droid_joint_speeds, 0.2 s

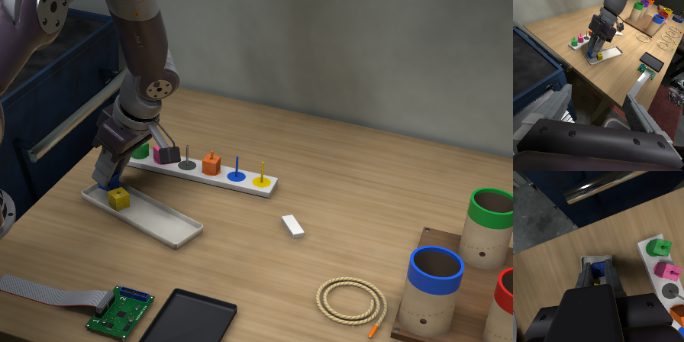R joints 11 59 12 85 51 32 -128, 522 -184 45, 12 39 -91, 95 -31 -1, 24. L joints 5 7 58 109 104 52 9, 373 47 175, 32 -73 -60, -91 -42 2, 94. Torso joints 798. Camera -555 -598 782, 83 13 -54, 19 -98 6

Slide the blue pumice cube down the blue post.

[0.07, -0.30, 0.01, 0.23, 0.20, -0.15, 0.36, 0.79, 0.00, 0.00, 0.00, 0.00, 0.00, 0.00, 0.00, 0.00, 0.000]
